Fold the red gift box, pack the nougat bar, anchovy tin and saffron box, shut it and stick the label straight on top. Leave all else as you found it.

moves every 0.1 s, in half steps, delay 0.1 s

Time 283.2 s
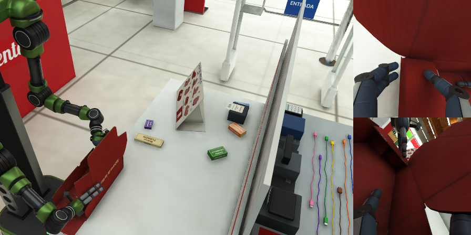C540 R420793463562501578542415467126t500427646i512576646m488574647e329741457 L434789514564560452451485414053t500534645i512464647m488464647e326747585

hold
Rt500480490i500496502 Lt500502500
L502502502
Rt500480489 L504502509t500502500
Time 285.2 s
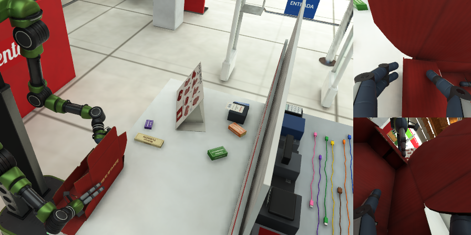C540 R421793463563501578542416467126t500426645i512573647m488574647e329740457 L435789518565559452451484414057t500538646i512464647m488464647e326747584

Ri500499500 L499526494t500495500
Ri500501500 L496526493
Rt500478488 L496524493504500501500t500492500
L496522493t500491499
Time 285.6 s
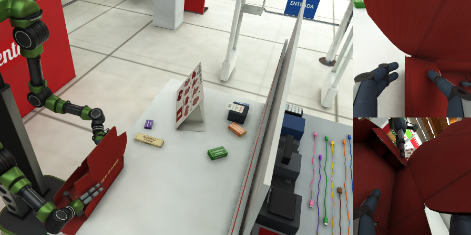C540 R421793463563501578542416467126t500426645i512574647m488574647e329740457 L435791517564559451451483415059t500540646i512464647m488464647e327747584

Rt500477488i500499500 L496522491t500491499
L496524491
R498516498 Lt500492500
Lt500494500
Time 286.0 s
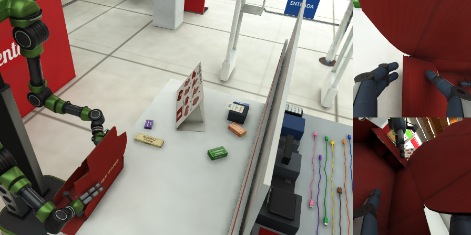C540 R420793463563501578542415467126t500425646i512573647m488574647e329740457 L434791516565558451451482415055t500536645i512464647m488464647e327747584

Rt500477486
hold
Lt500496501
Rt500476485i500501500
Lt500497501
hold
Rt500476485 L499520496t500498501
Ri500499501 L499518494
Rt500477486 L498518490
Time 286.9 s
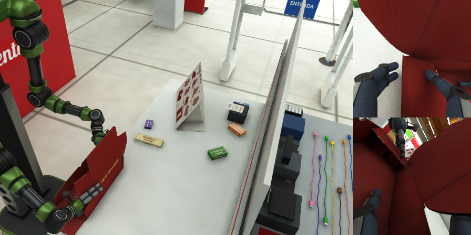C540 R420793463563501578542415468126t500426646i512575646m488574647e329741457 L434791516564558450451482415054t500535645i512464647m488464647e327747584

Rt500477486 L497518488t500499501
Rt500477486i500498501 L497520486t500501501
L495522487
Ri500497501 L495524485t500503501
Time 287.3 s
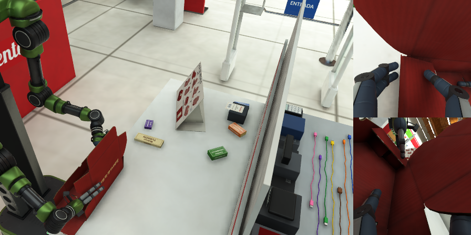C540 R420793463563501578542415467126t500426645i512576646m488574647e328741457 L434791515564559451451482415052t500533645i512464647m488464647e327747584

Rt500476486 L495524487t500504501
Ri500497501 L495524489
Lt500505501
Li500502500
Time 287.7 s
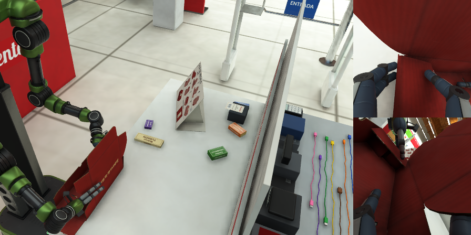C540 R420793463563501578542415467126t500425645i512574647m488574647e329741457 L434792513565558451451483414056t500535645i512462647m488462647e327747585

Lt500504501i500503500m500502500
Lt500504501
Ri500498500 Lt500503501i500504500m500503500
hold
Lt500499500i500502500m500502500
L495516495t500495499i500504499m500504499
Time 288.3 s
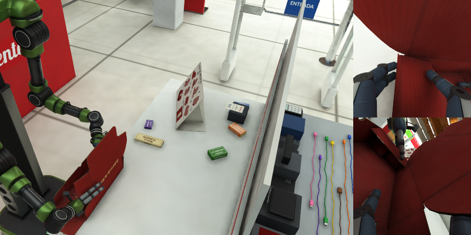C540 R420793463563501578542415467126t500425645i512572647m488574647e329741457 L434792513565559451451483414059t500538646i512462647m488462647e327747585

Rt500476486 L494508493t500491498i500506499m500506499
Ri500500501 L494508493t500490498i500507499m500507499
Ri500501500 L493510489
L493512489
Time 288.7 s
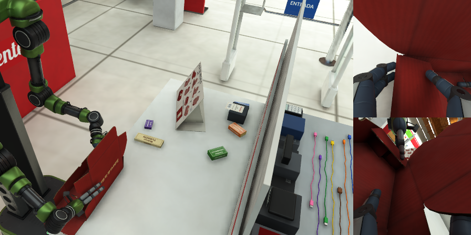C540 R421793463563501578542416467126t500425646i512574647m488574647e328741457 L433792513565559452452483414059t500536645i512460646m488461646e327747585

L493514487i500509499m500509499
L491516486t500491499i500511499m500511499
L490518484t500491499i500512499
Lt500491499
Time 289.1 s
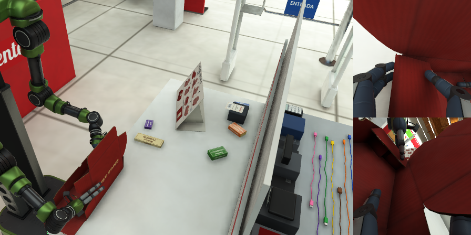C540 R421793463563502578542415468126t500425646i512574647m488574647e329740457 L433792512565559453452484414059t500534644i512458646m488458646e327747585

Rt500476485
L493518487t500492499i500514499m500514499
Li500515499m500515499
L493518489
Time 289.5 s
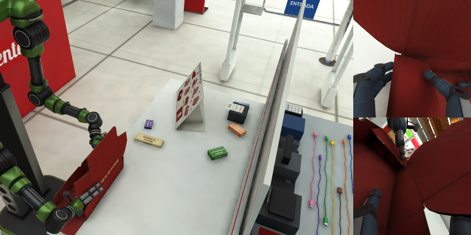C540 R421793463563502578542415468126t500425646i512574646m488574647e329740457 L433792511566559453452484414058t500532644i512457646m488457646e327747585

Rt500475484
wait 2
Ri500500501 L493516489
L493512489
Rt500475485
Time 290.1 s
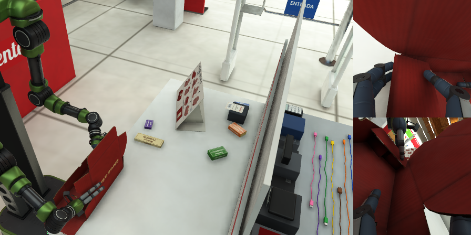C540 R421793463563501578542415468126t500425645i512576646m488574647e329740457 L433792511566559453452484414058t500532644i512457646m488457646e327747585

Ri500498501
Ri500497501
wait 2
L493508489
Ri500498500 L494504491
L497498497
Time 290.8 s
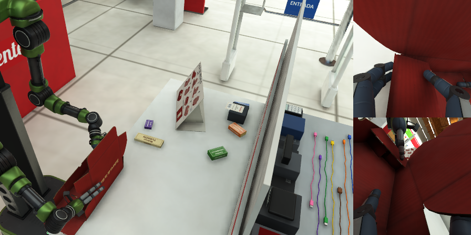C540 R421793463563501578542415468126t500425645i512574647m488574647e329741457 L433792511565559453452485414058t500532644i512457646m488457646e327747586

L498492502
L504484507
L501480506t500500501i500506499m500508499
L500476502t500503501i500503500m500505500
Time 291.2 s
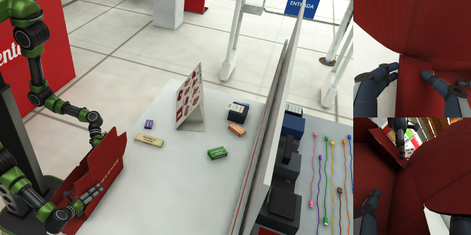C540 R421793462563501578543416467126t500425646i512573647m488574647e328741457 L433790512564560453451484414044t500527644i512467646m488466646e327747585

L500478500t500504501i500501500m500502500
Ri500501500 L500484500t500504501i500499501m500501500
Lt500501501i500501501m500504500
Li500501500
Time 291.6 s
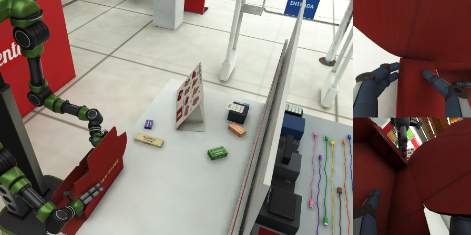C540 R421793462563501578543416467126t500425646i512574646m488574647e328741457 L433788512564560453451485414048t500531645i512467647m488466647e326747585

hold
Lm500503500
hold
L500500498t500501500
hold
L500504498i500499500m500502499
L500514500
L502522500
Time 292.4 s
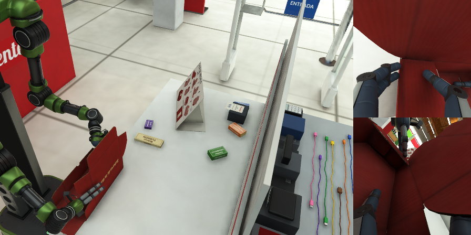C540 R421793462563501578543416467126t500425646i512574646m488574647e329741457 L433788512564560453451485414047t500531645i512468646m488466647e326747585

Ri500499501 L502528502m500502500
L502532502
L500532502
L500528502
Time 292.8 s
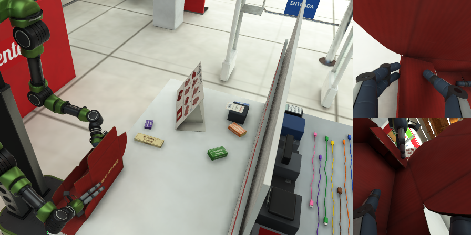C540 R421793462563501578543416467126t500425645i512575647m488574647e329741457 L433791513564560452451485414047t500532645i512468646m488467647e327747585

hold
Ri500498500
hold
Ri500498500
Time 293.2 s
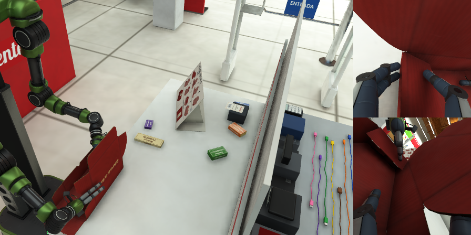C540 R421793462563501578542416467126t500425645i512574647m488574647e329741457 L433794513564560452451484414047t500531645i512468646m488468647e327747585

L500504498
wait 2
Rt500475484 L504518499509500496500
L507534503515500495500
Ri500501500 L507544503515500495500t500501500i500501500
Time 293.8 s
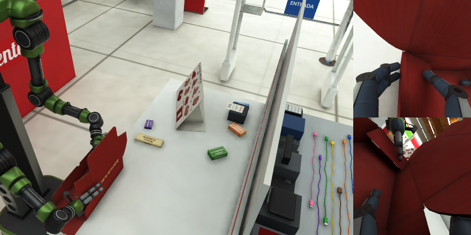C540 R421793462563502578543416467126t500425645i512573647m488574647e329741457 L433795513565560453451486414047t500532645i512468646m488468647e328748585

L504544501
L502540498
L499536494
L499536494506496499500
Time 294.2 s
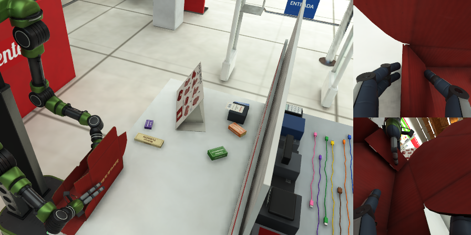C540 R421793463563501578542416467126t500425645i512574646m488574647e329740457 L434800513566561456451491413048t500533645i512468646m488468647e329748584

Rt500475485 L499538494507492494500
L499538494
Rt500476486
Ri500499501 L500532492
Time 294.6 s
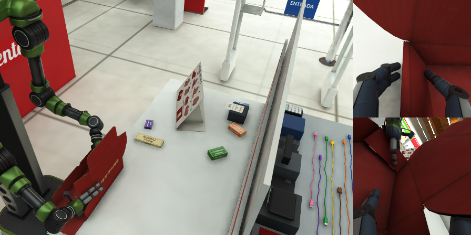C540 R420792463563501578542415468126t500425646i512574646m488574647e329740457 L434802513565565461453494412048t500533645i512469646m488468647e330748584

hold
Lt500498500
L502530489495496485500
hold
hold
